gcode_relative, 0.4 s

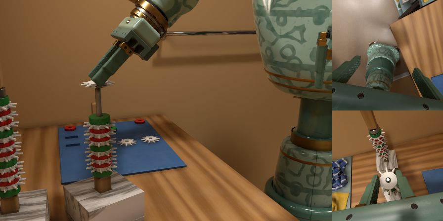R 451 -430 287, 42 -56 -72, -80 -60 0, 35. L 349 4 282, 0 0 -100, -1 -100 0, 110. Base. Camera 977 -145 393, -92 -28 -28, -29 96 1

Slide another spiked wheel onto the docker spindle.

T1 G91 G1 X-0.2 Y0.1 Z-47.3 A0.0 B0.0 C0.0 S0.0
